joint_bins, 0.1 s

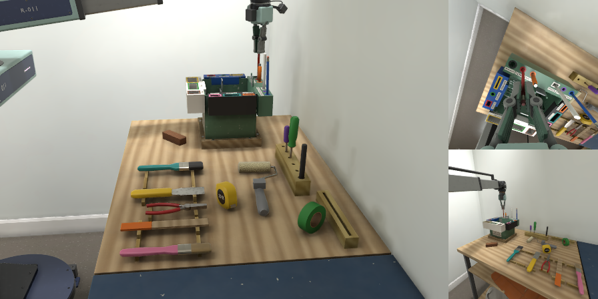R joints -10 97 204 197 0 -96 -20, 894 149 275, 1 0 -100, 50 -87 1, 5. Torso joints 691. Base. Camera 644 -1293 560, 8 91 -41, 100 -9 0

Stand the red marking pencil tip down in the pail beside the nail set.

128 128 128 128 128 128 128 0 128 128 128 128
